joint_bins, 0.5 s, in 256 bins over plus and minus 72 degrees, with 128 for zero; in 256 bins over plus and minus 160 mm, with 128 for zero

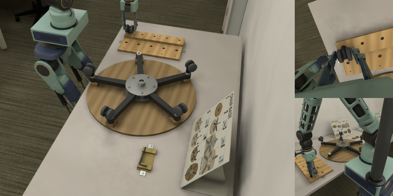R joints -69 35 -29 122 33 32 104, 322 278 64, -1 0 -100, 100 1 -1, 57. Torso joints 387. Base. Camera 844 -1361 1116, -17 69 -70, 97 25 1

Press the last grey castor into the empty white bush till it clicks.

128 128 128 128 128 128 128 55 128 128 128 128
